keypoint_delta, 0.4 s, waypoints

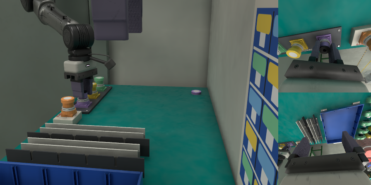R -24 22 375, 0 100 0, -16 0 -99, 94. L -181 249 844, 0 100 0, -49 0 -87, 29. Base. Camera 302, 0 29 96, 100 1 0

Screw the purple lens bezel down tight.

R499500500 L500502500511500482489500518 B500500500
